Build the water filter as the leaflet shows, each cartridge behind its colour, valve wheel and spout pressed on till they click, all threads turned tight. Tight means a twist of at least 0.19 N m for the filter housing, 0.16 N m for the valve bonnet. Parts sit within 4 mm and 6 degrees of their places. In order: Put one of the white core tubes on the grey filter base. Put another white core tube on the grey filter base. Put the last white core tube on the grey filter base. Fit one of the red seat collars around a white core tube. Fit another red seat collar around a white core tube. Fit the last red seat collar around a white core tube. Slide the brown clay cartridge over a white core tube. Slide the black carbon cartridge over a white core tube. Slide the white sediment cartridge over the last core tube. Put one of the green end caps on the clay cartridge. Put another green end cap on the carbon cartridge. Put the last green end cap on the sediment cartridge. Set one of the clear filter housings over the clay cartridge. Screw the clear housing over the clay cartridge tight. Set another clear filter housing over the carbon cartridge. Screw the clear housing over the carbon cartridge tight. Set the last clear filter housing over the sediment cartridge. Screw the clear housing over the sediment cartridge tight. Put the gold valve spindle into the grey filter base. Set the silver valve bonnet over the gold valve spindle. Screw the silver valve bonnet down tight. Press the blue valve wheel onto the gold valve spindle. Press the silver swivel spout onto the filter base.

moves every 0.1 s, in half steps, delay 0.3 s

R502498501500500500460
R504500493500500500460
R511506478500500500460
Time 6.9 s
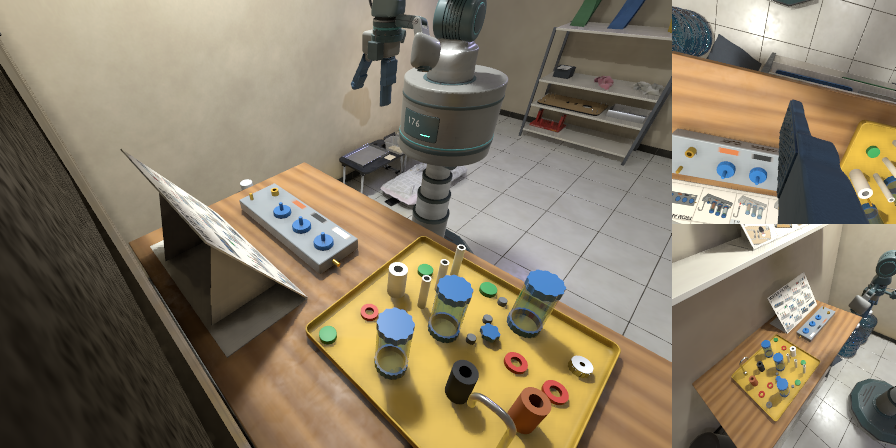C539 R524572460500600500563500422090e567444517

R518516456500500500460
R529526433500500500466
R534530417
R538532410
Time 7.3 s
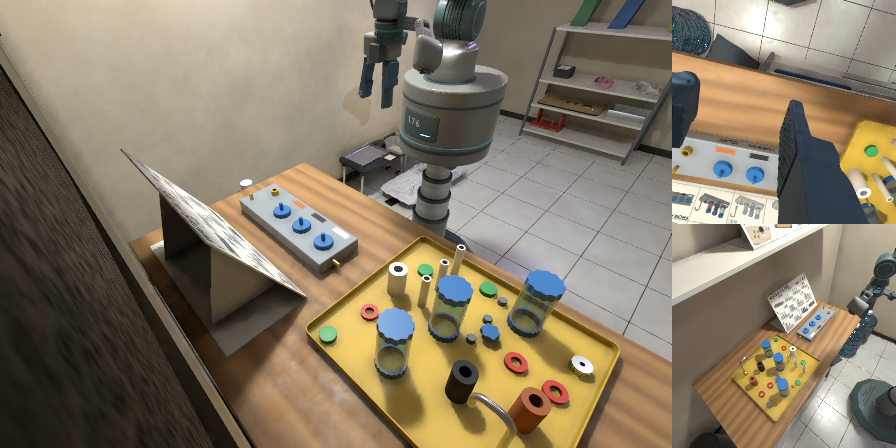C539 R526574455500600500563500422050e567445513

R539532408
R540532406
R539532405
R539530405497498500500
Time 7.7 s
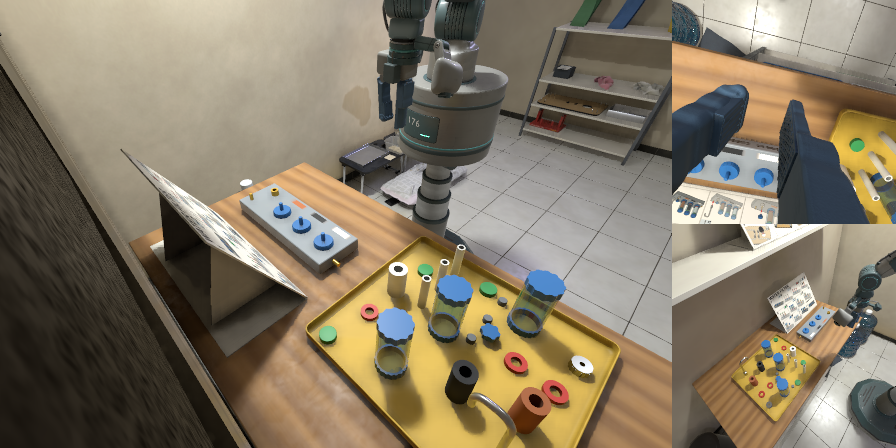C539 R533581437500600501563501422030e566452499

R539528405
R539526405
R537530406
R537532406
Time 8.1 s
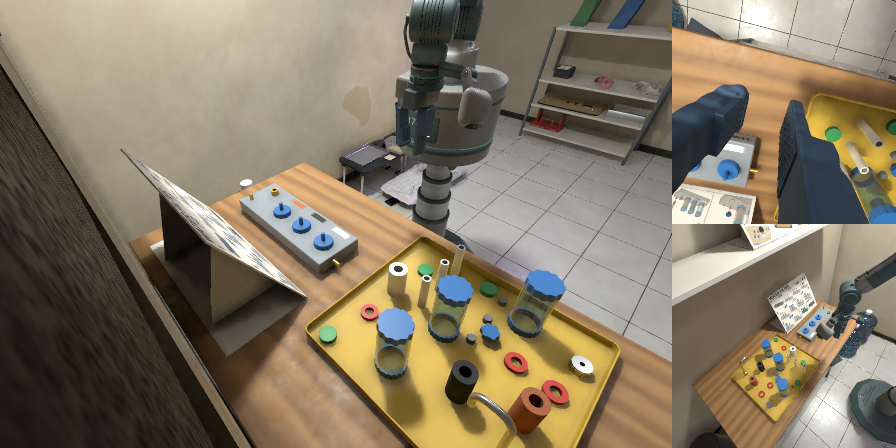C539 R541588417500600501563501423030e567461484

R537534409
R537536409
R536540410
R535546412
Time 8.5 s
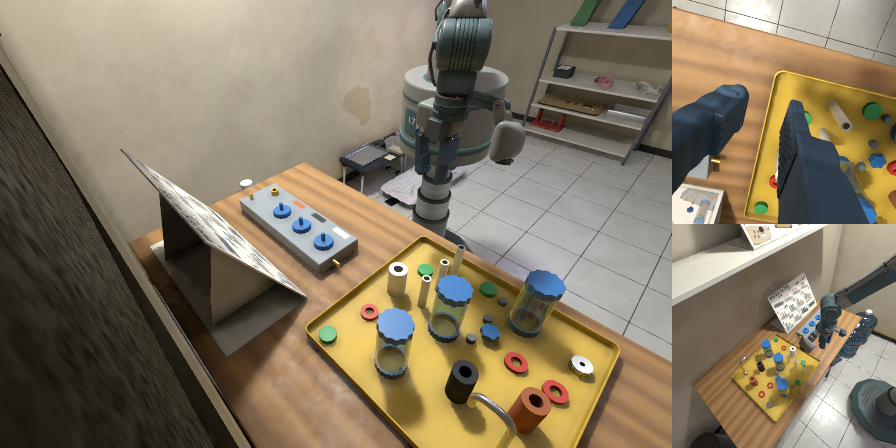C539 R549595396500600501563501423030e570474471

R530552426
R523556444
R515548466
R506536484
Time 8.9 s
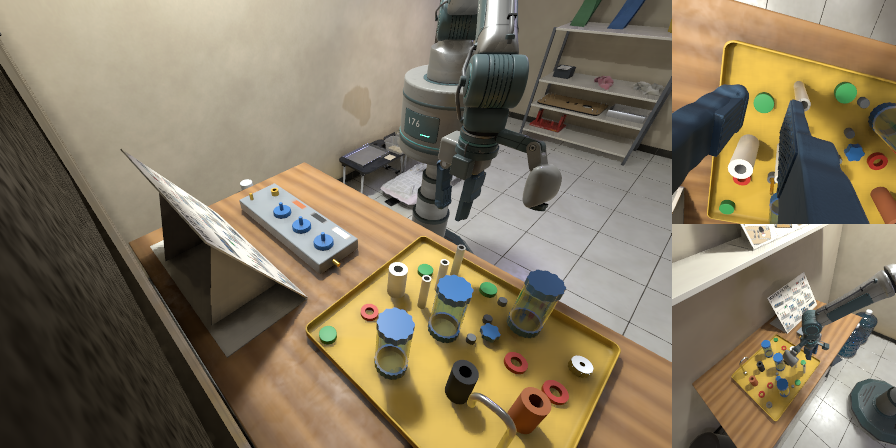C539 R557606378500600501563501423030e573491458

R500520497
hold
hold
R500496503
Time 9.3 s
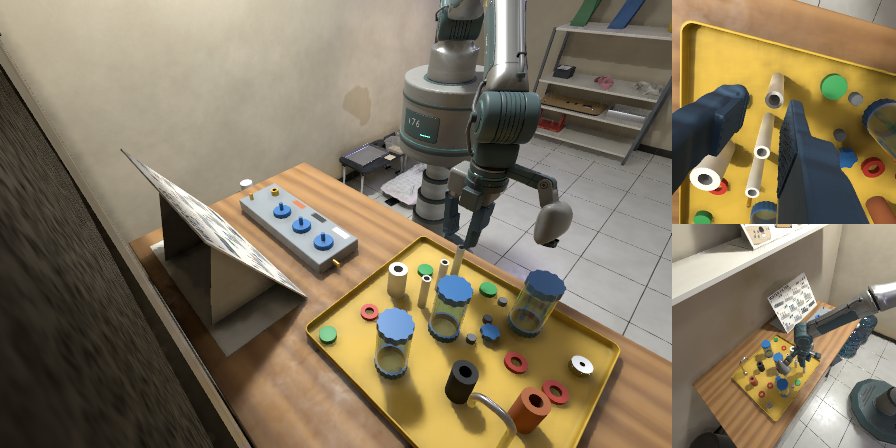C539 R559614373500600501563500423030e573500454

hold
hold
hold
R501494506
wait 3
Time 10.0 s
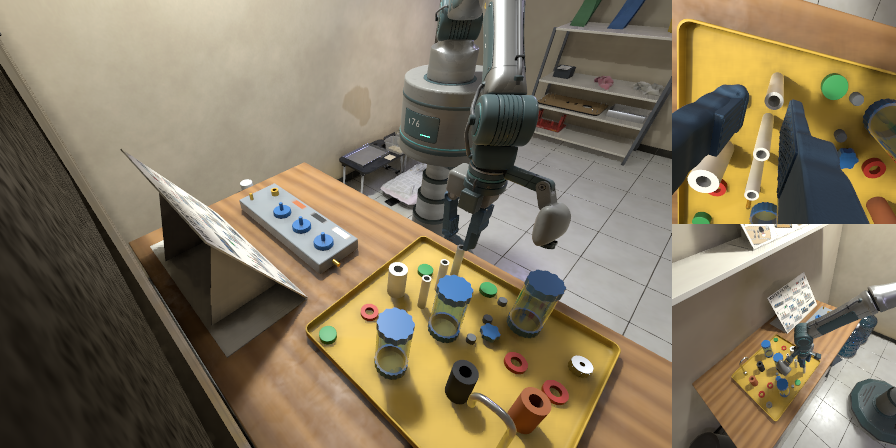C539 R559614373500600500563500423030e573499454

R503512505
R506530508
R505548507
R502552504
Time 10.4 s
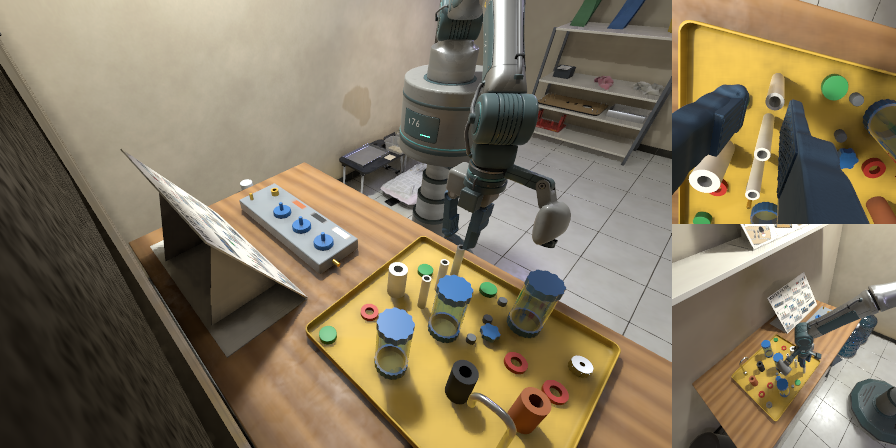C539 R559615374500600500563500423030e573499454

R500544503
R501530506
R499514504
hold
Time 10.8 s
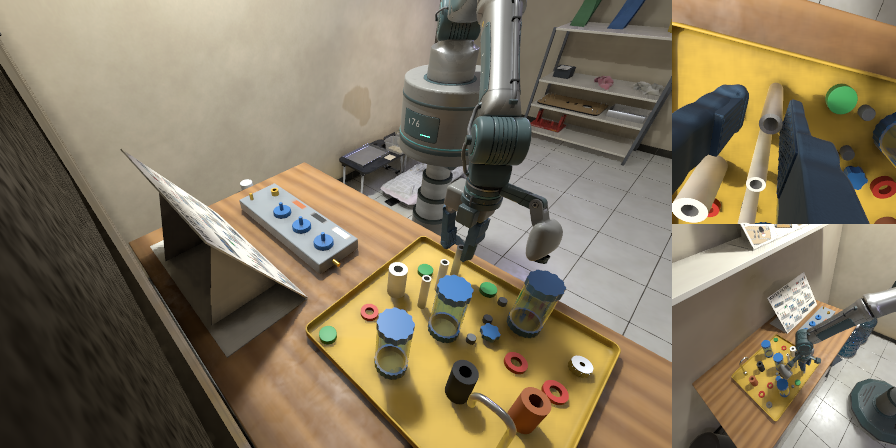C539 R559626374500600500563500423030e573506452

R500496503
hold
R500496503499500502470
hold
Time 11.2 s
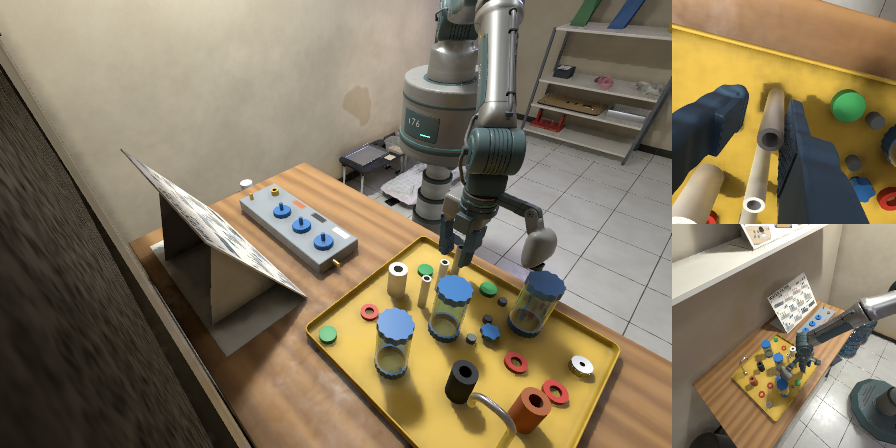C539 R559628374500600500563500423030e573507451

R500496503500500500500
hold
R500494503
R500480503
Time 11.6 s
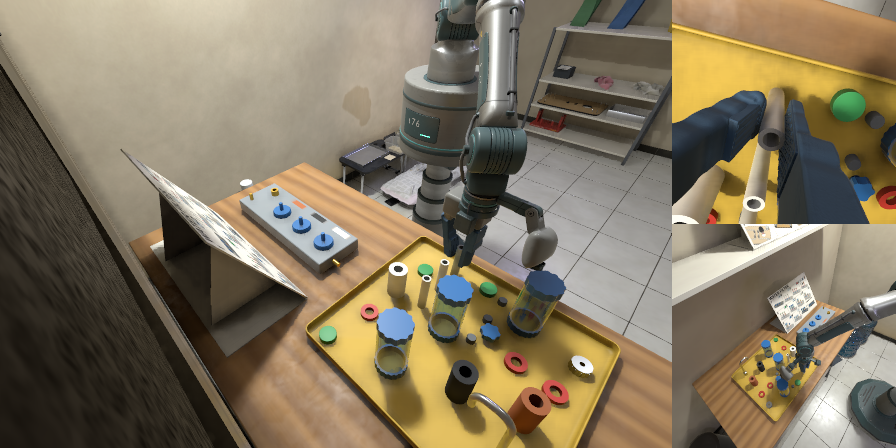C539 R559628374500600500563500423016e573507451

R500462503
R499444507
R493432515
R478424533
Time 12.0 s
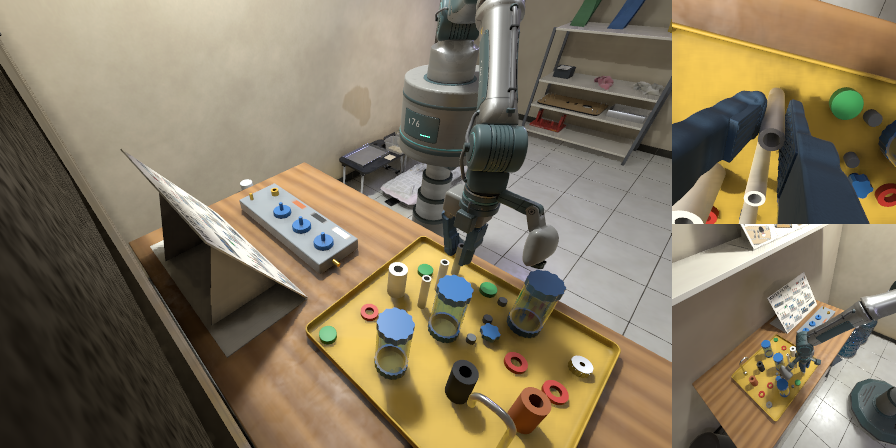C539 R559624374500600500563500423016e573504452

R461424553
R447434570
R441446581
R437456585
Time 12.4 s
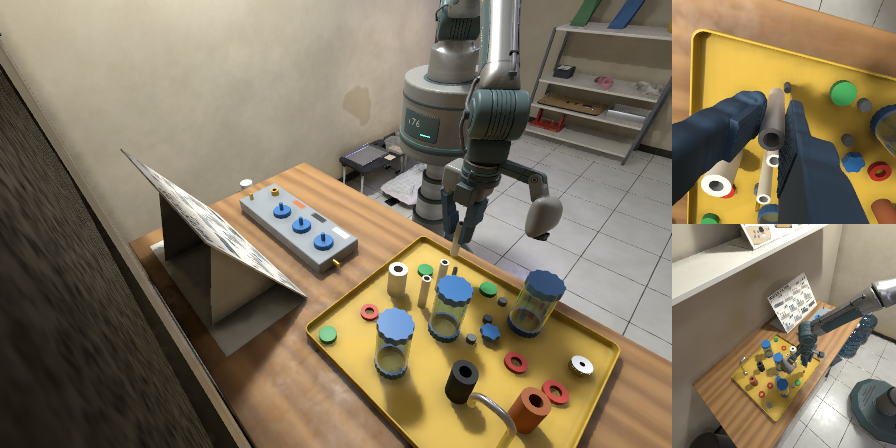C539 R555610380500600499563500423016e571491459

R436462587
R437466588
R437466588
R435466589
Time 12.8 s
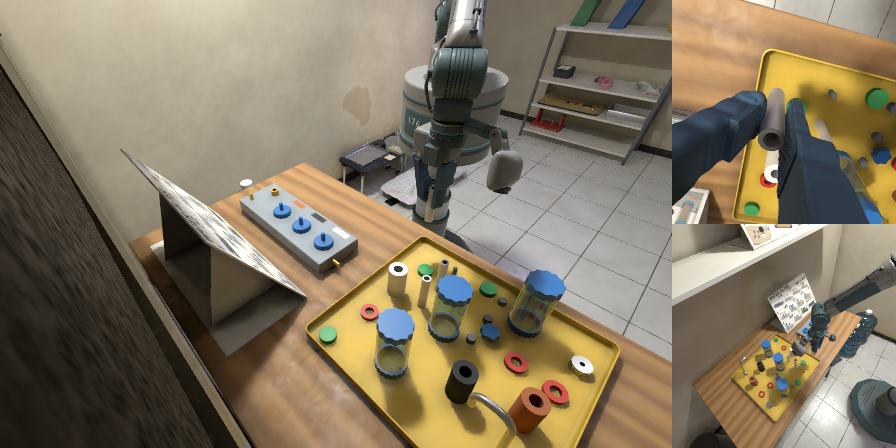C539 R542601397500600499563499423016e565477470

R434466589
R434468589
R436468587
R434470589
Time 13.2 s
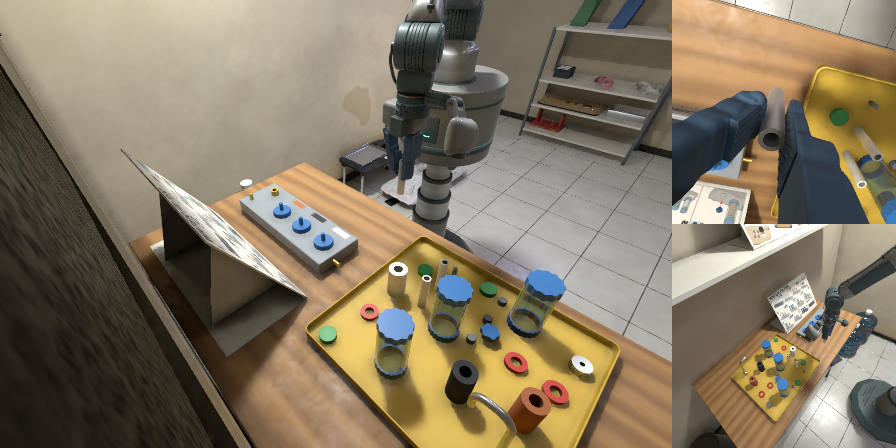C539 R528594415500600499563499423016e559467481

R434470589
R434468589
R436468587
R435470589
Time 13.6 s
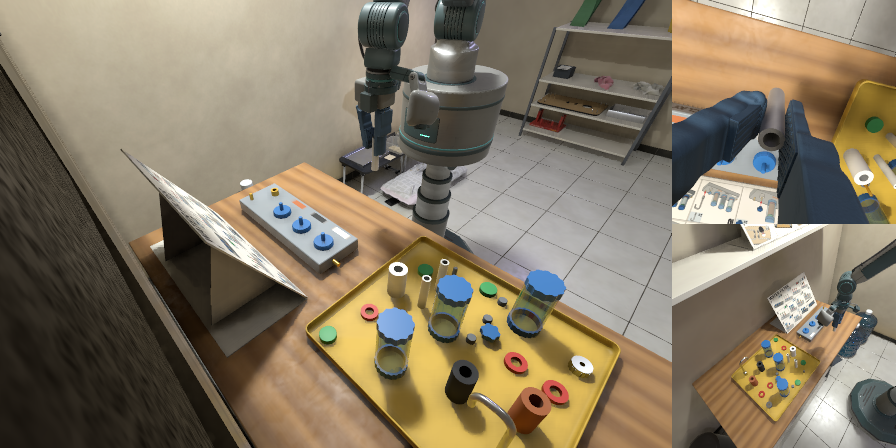C539 R515588433500600499563499423016e554460493

R434470589
R434468589
R436468587
R436470587
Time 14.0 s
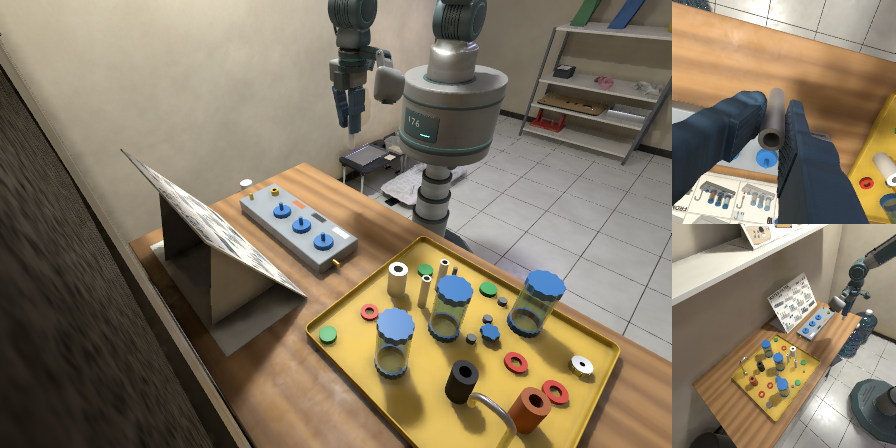C539 R501582450500600499563499423016e551455504

R436470587
R436468587
R437470586
R442472577
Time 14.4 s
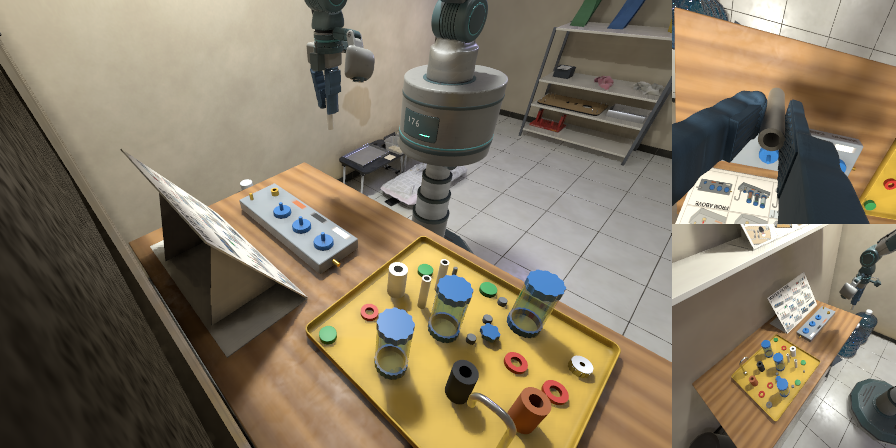C539 R487576468500600499563499423016e547452514

R451476566
R465482549
R477488531
R491492514
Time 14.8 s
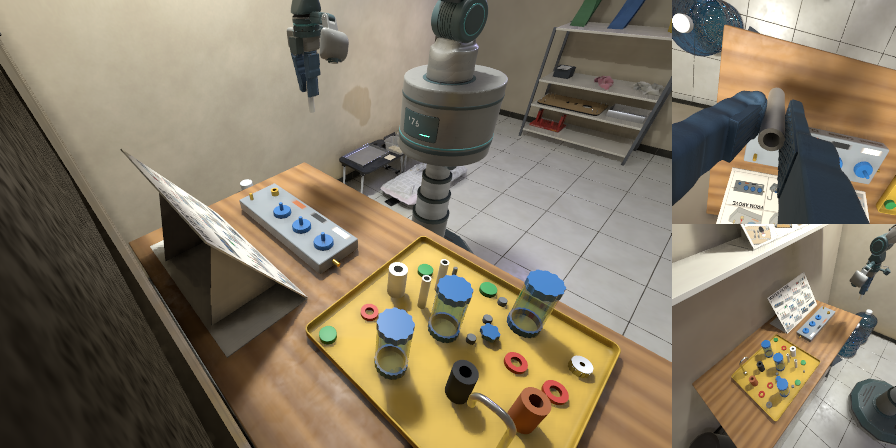C539 R475571484500600499563499423016e544451522

R500496503
R503498500
R503498500
hold
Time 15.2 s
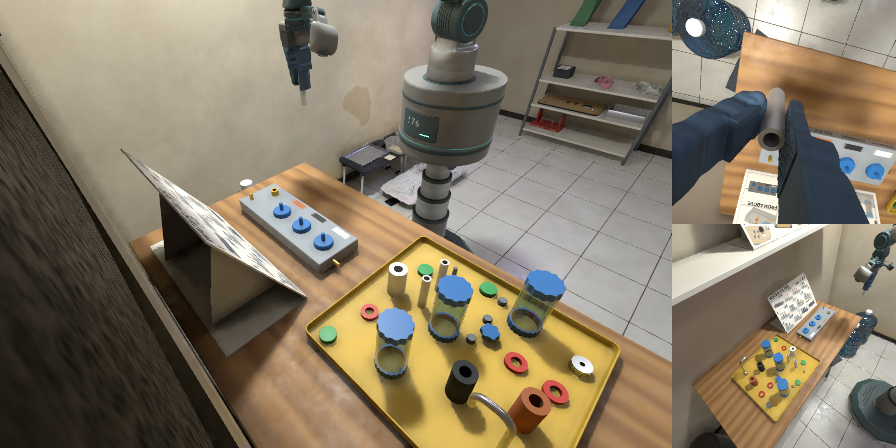C539 R472569488500600500563500423015e543451524

hold
R504498498
hold
R504498498
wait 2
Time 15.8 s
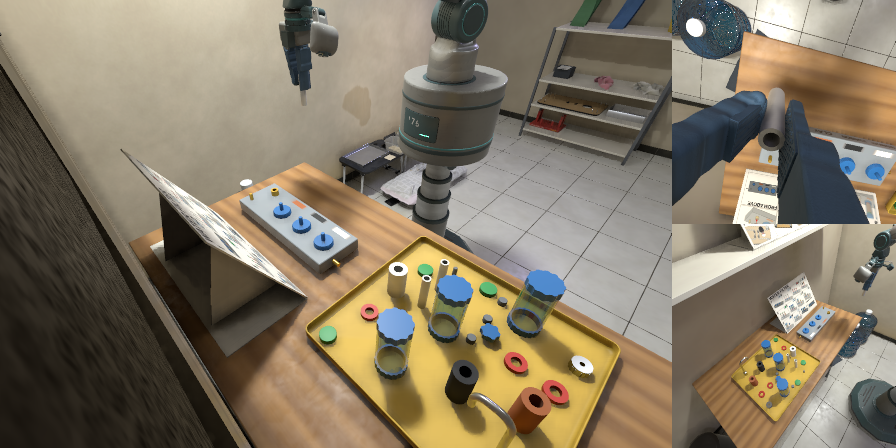C539 R472570488500600500563500423015e543451524

hold
B501502500
B505508500
B510516500
R504498495 B515525500
B520533500
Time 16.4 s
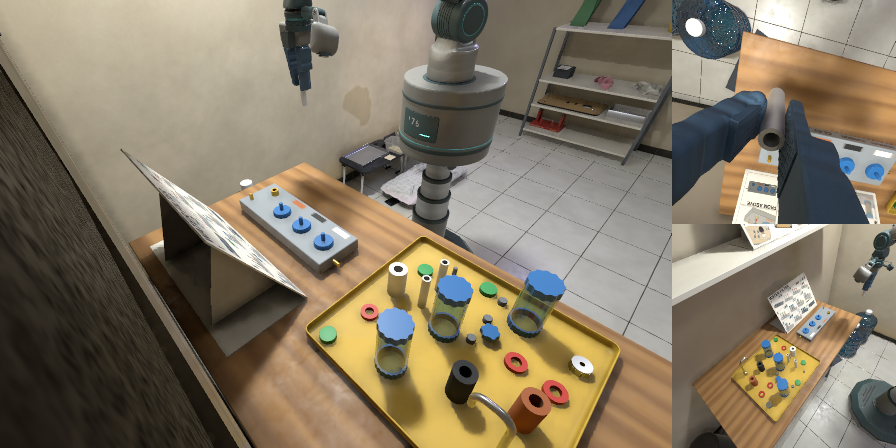C539 R472569488500600500563500423015e544451522

B524541501
B528548501
B532553500
B535557500
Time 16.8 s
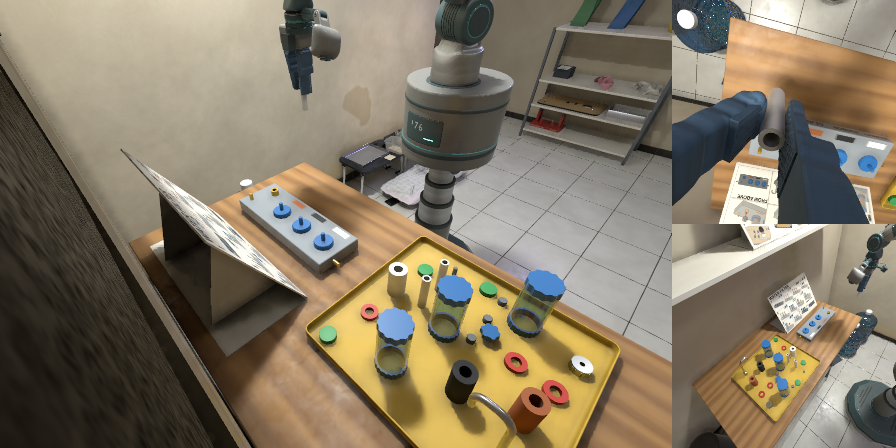C539 R474570474500600500563500423015e546451507

B536560501
B536561501
B537561501
B536561500
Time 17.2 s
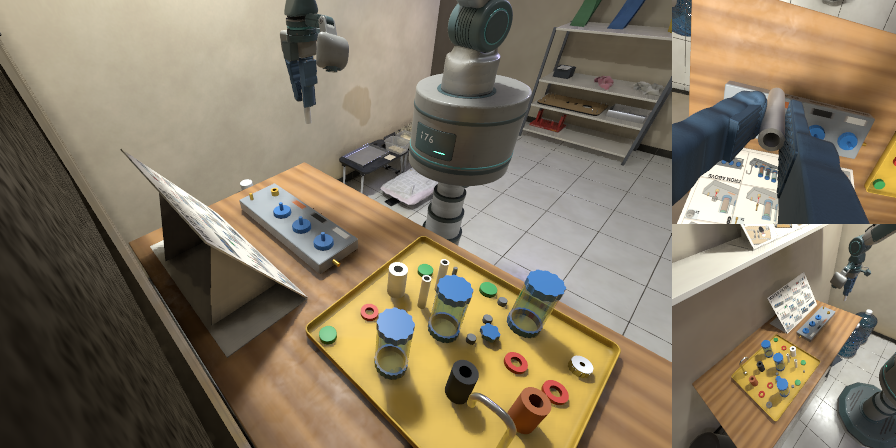C539 R478570448500600500563500423015e550451480

B535559500
B533554501
B530549501
B526543500
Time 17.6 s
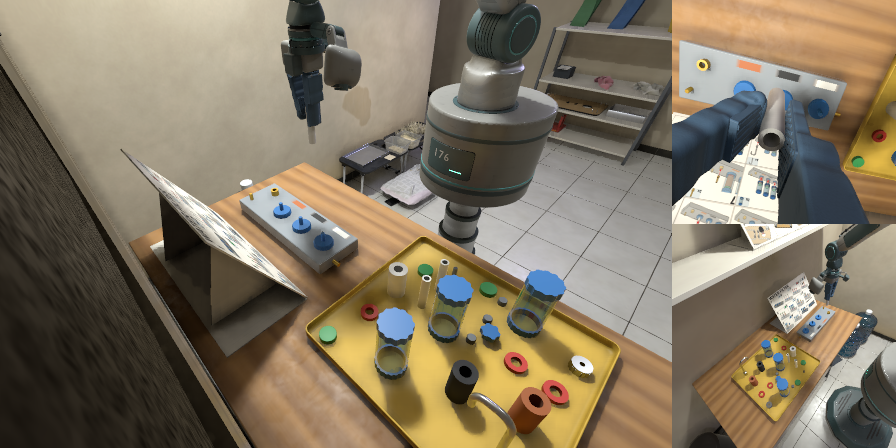C539 R482570419500600500564500423015e554451451

B521536500
B517528500
B512520500
B506511500
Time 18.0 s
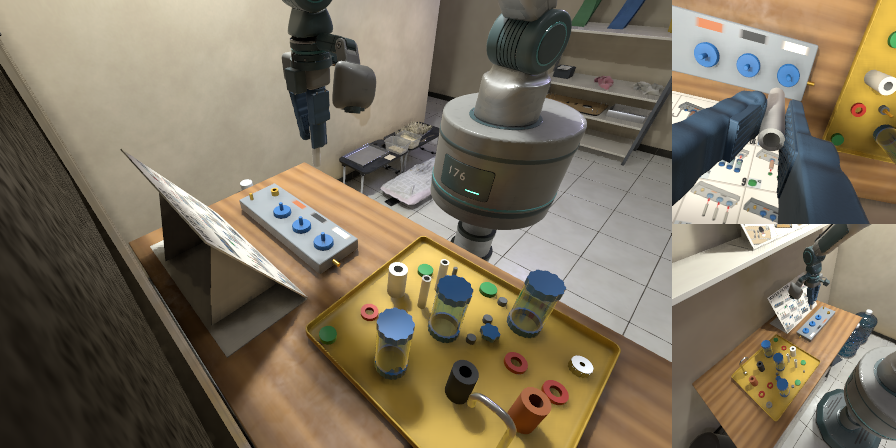C539 R486570396500600500564500423015e558451430

hold
hold
hold
hold
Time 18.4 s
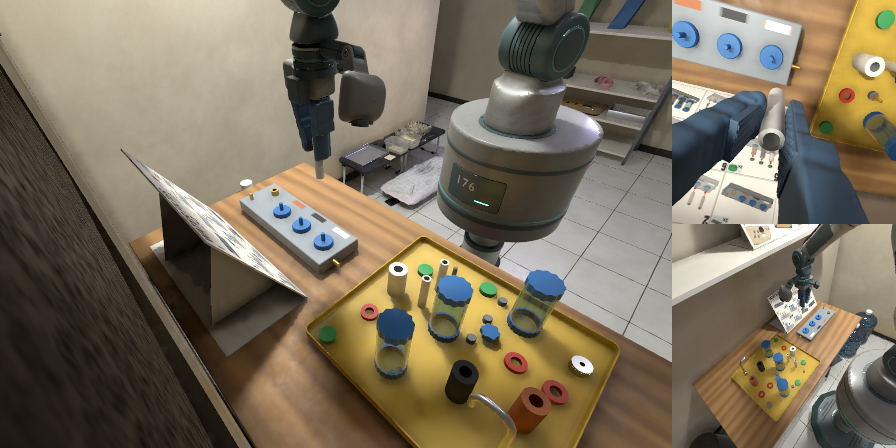C539 R488570387500600500564500423015e559451424

hold
hold
hold
R502500501
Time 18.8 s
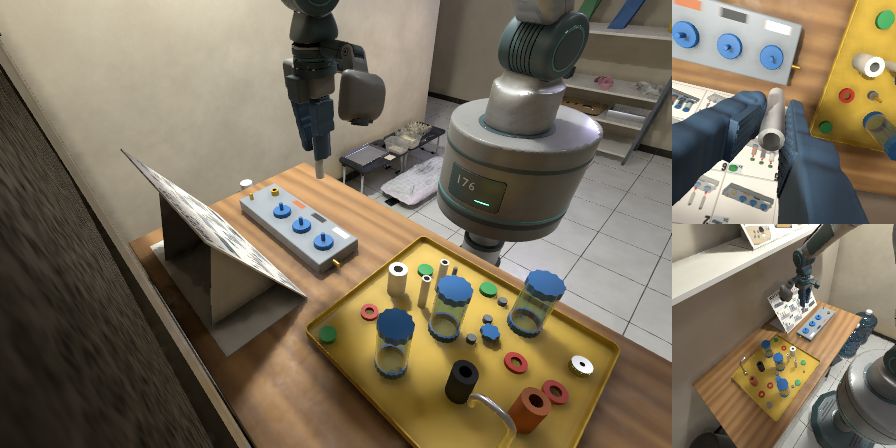C539 R487570388500600500564500423015e558451424

R503510500e497516497
R503526500e497532497
R503540500e497544497
R502548501e493548496
R502550501e493548496
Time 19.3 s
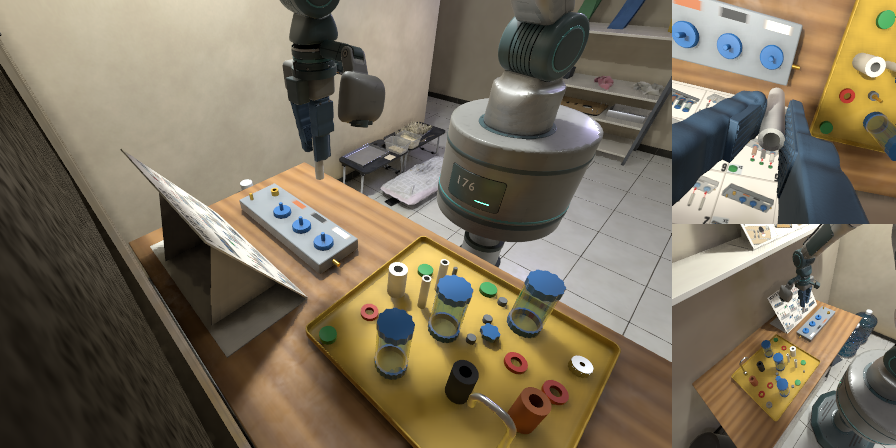C539 R487571388500600500564500423015e558454424

R503546500e494546498
R503540500e497544497
R504540501e497544497
R502540501e497544497
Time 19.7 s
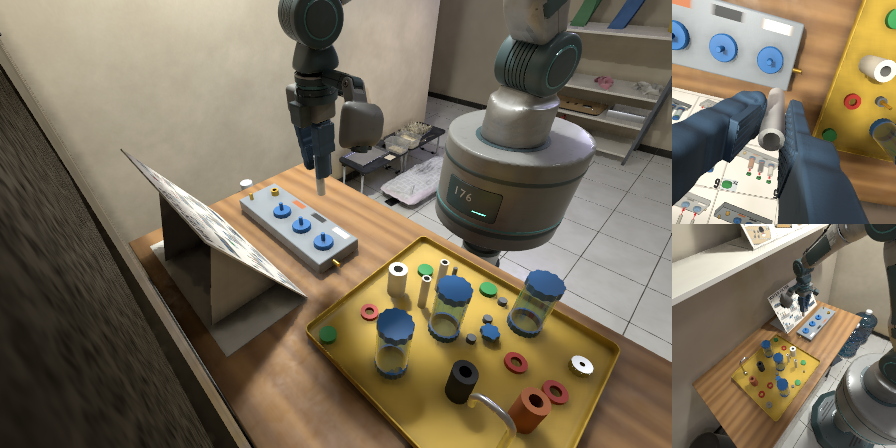C539 R487582388500600500564500423015e558463424

R502538501e497544497
R502536501e498544499
R503540500e497546497
R503540500e497546497
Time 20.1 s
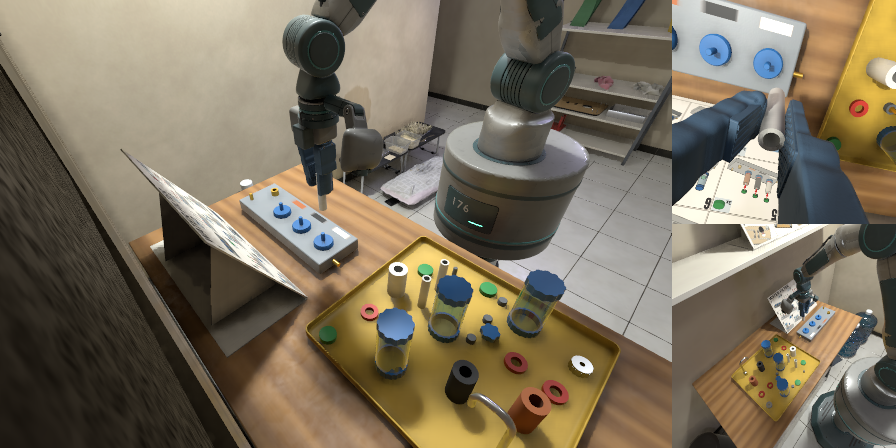C539 R487591388500600500564500423015e557472424

R503538500e497544497
R503530500e500542500
R503520500e502534501
R502506501
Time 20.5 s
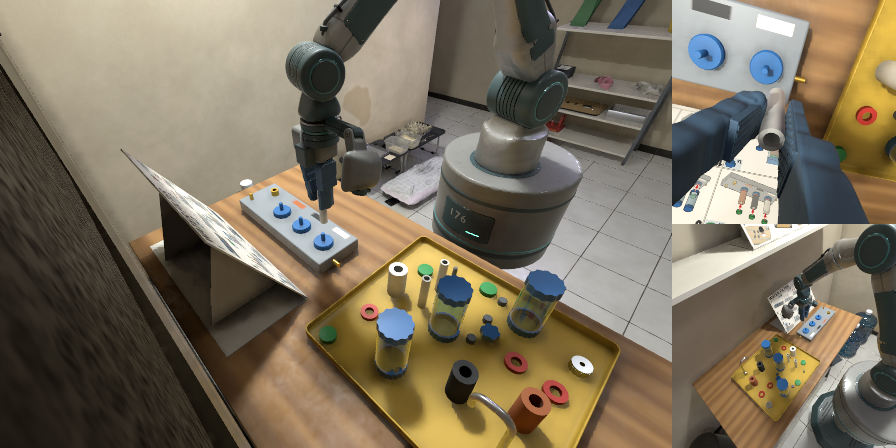C539 R487600388500600500564500423015e558481424

hold
hold
R503500500
hold
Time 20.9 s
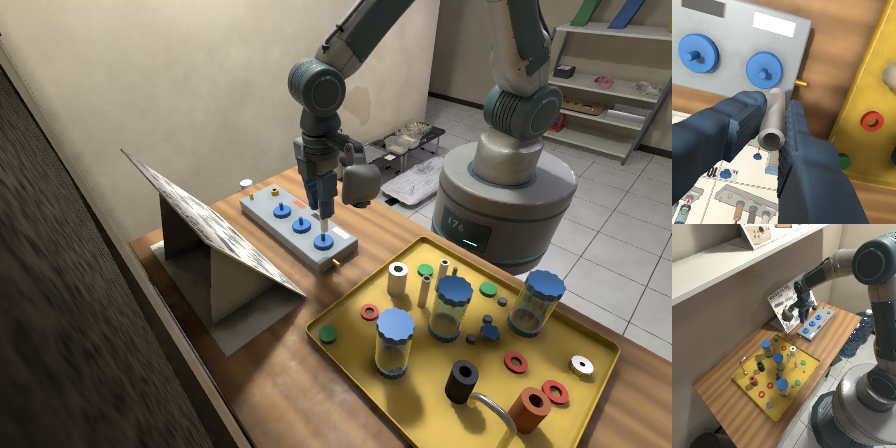C539 R487603388500600500564500423015e559485424

R499496504
R493488515
R481478529
R466466547
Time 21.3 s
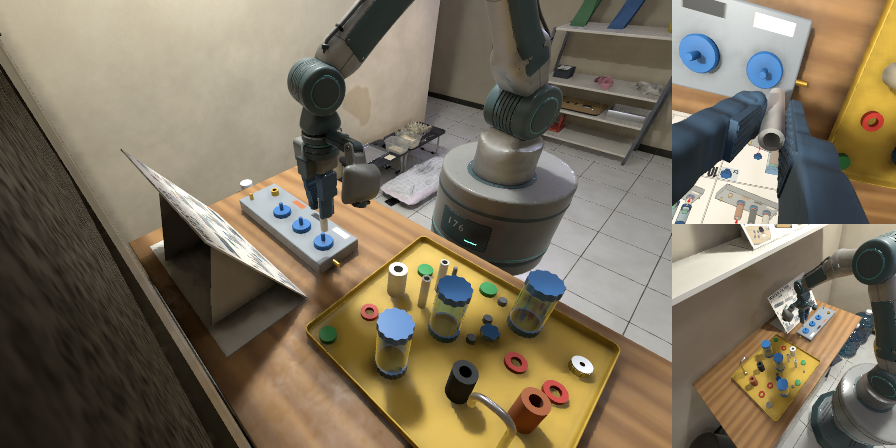C539 R487603388500600500564500423015e558485424

R453462562
R445466574
R442478579
R438494581503502500500
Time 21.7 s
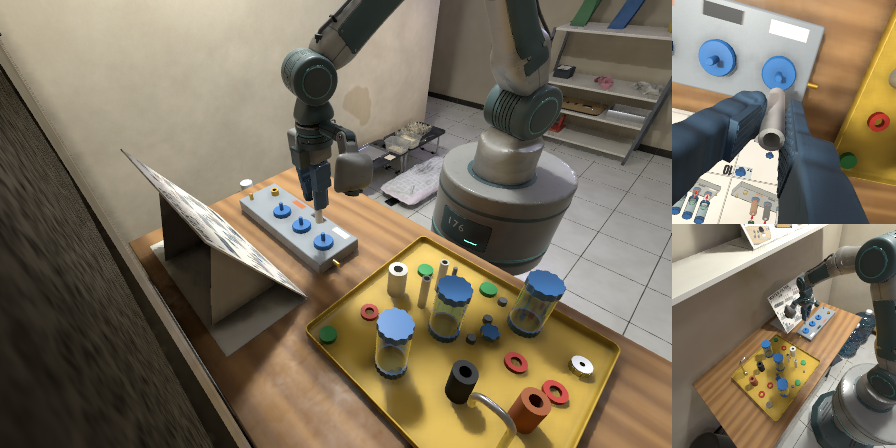C539 R482598395500600499564500423015e557484428

R439510579
R442526576
R448536569
R461544554
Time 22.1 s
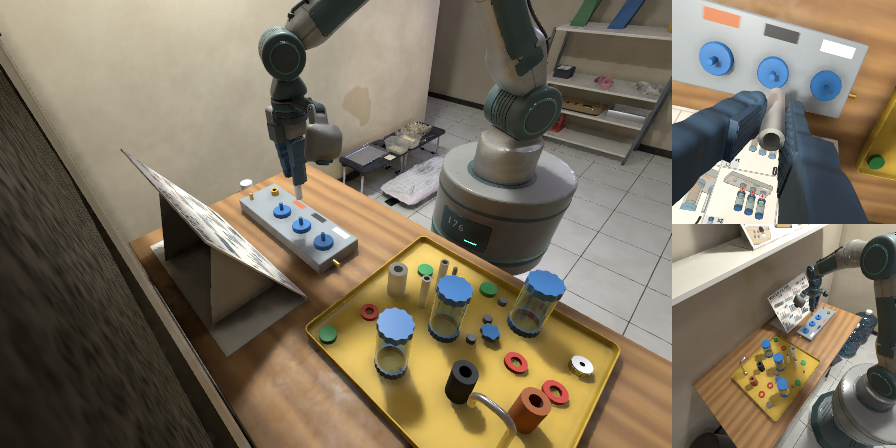C539 R469595412501600499563499423015e550488434

R475546534
R489536517
R499524504
hold
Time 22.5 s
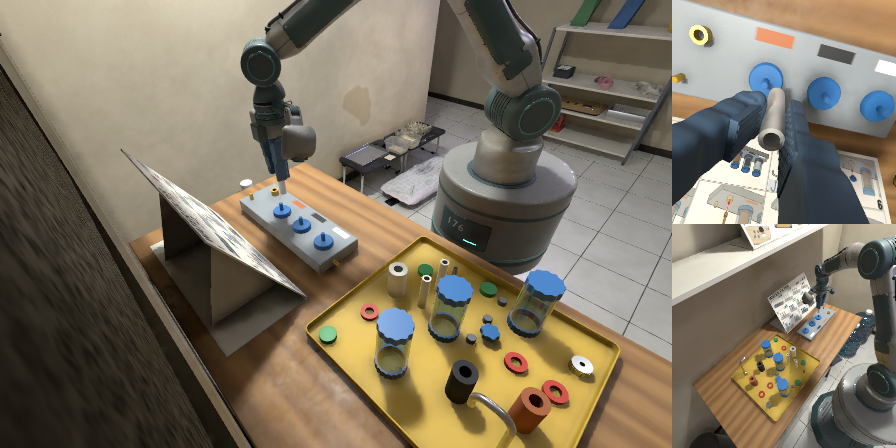C539 R459604425501600500563499422015e541494438

hold
hold
R501498498
R500502497
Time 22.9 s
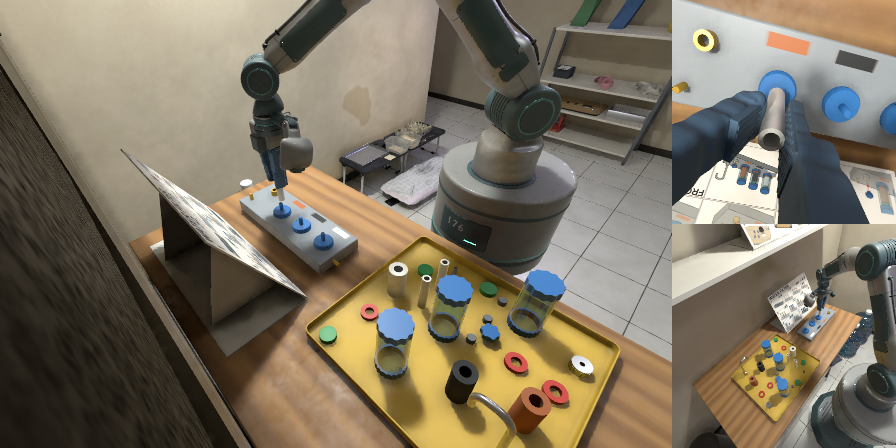C539 R458608426500600500563500422015e539495438

R498506496499500502500
R498506496
R501506496
R503506497
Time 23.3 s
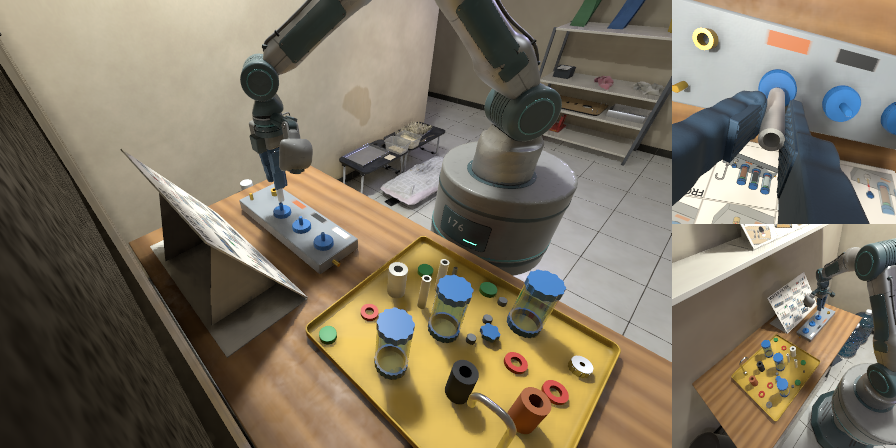C539 R457609425500600500563500422015e539496438

R501508498
R503508500
R503508500
R503508500
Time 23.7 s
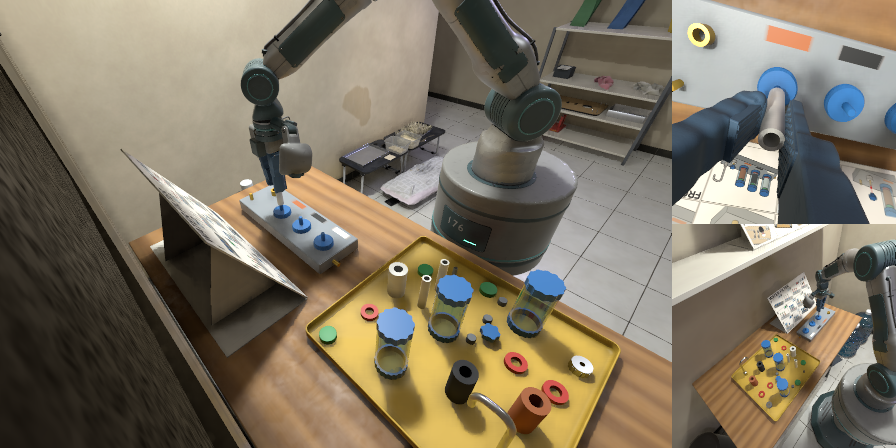C539 R457611425500600500563500422015e538496437

R503508500
R503508500
R503508500
R503508500
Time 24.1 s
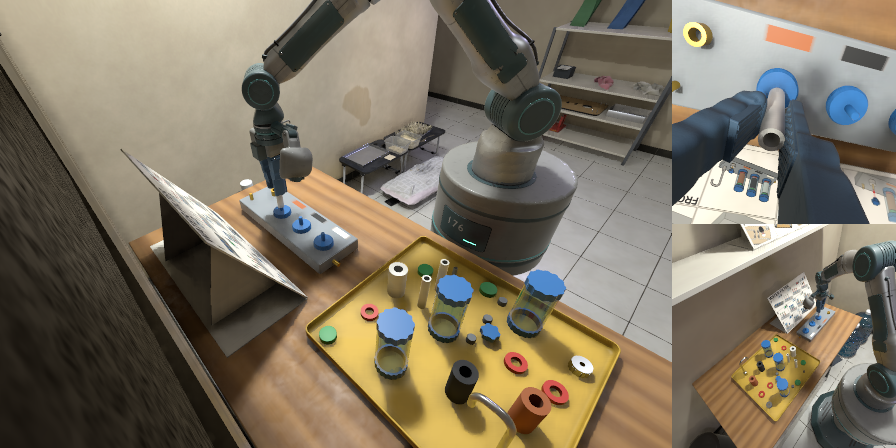C539 R457614425500600500563500422015e537497437

R503506500
R503506500
R503504500
R503504500
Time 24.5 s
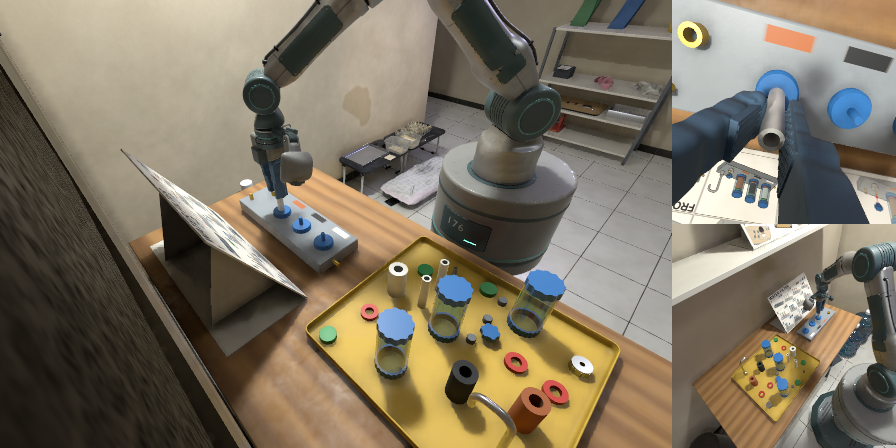C539 R457616425500600500563500422015e536498437

R503498500
hold
hold
hold
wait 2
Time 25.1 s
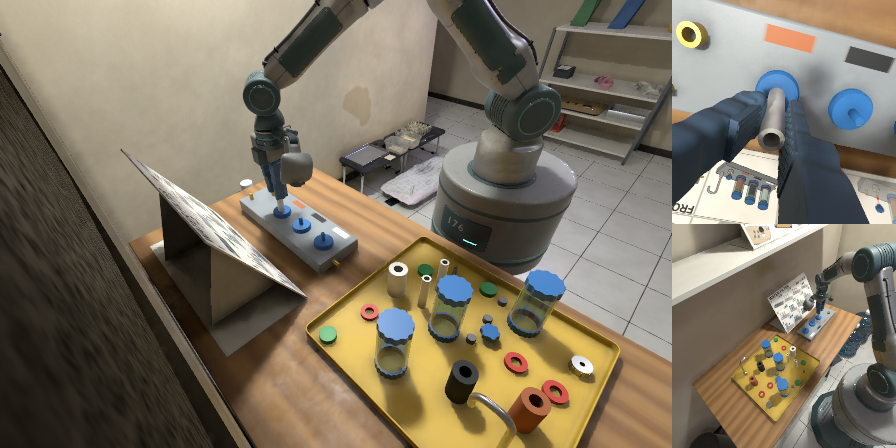C539 R457616425499600500563500422015e536498437

R503498500500500500510
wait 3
R503496500
hold
hold
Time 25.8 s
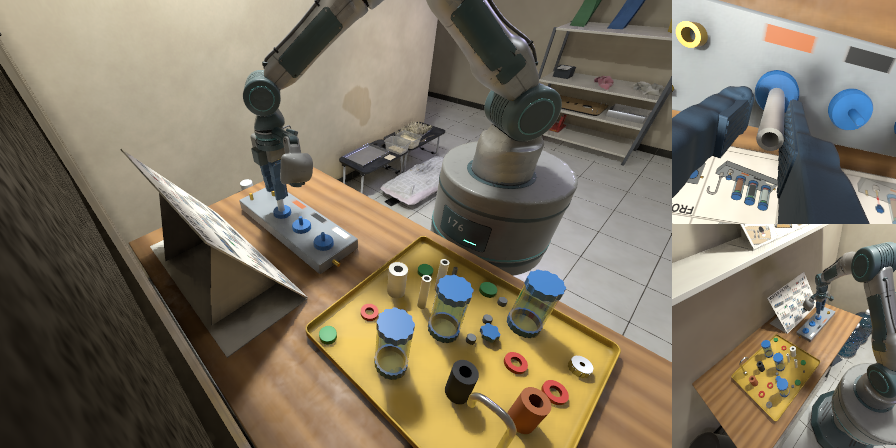C539 R457616425500600500563500422026e536498437

R505496497500500500504
R507494495
R507482495
R504468498
R503452500
R503442500
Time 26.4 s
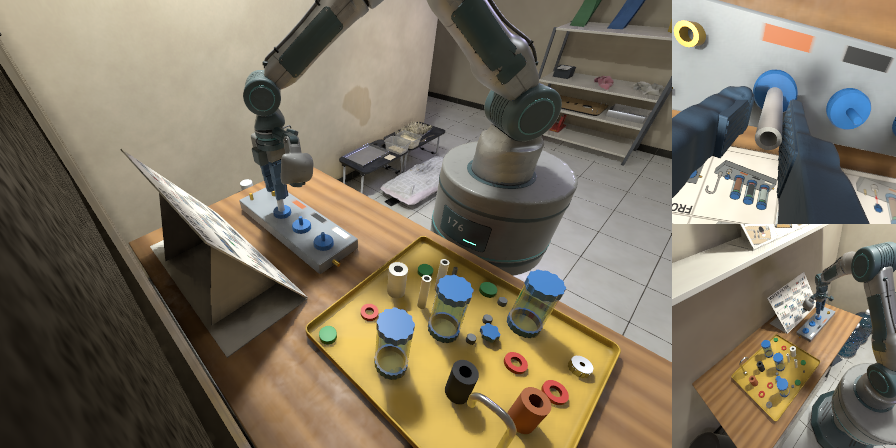C539 R457616424500600500563500422029e537497437

R509434495
R521432487
R547438471
R570448456
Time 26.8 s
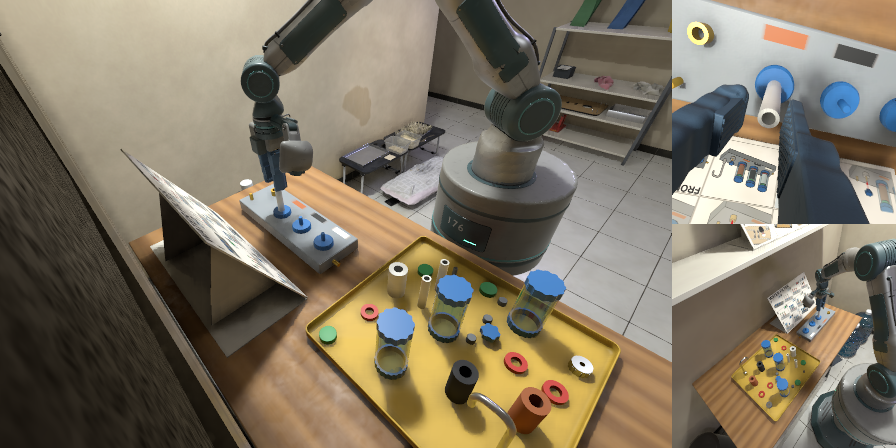C539 R457606424500600500563500422030e541493437

R587464445
R591478440
R594488440
R595492438
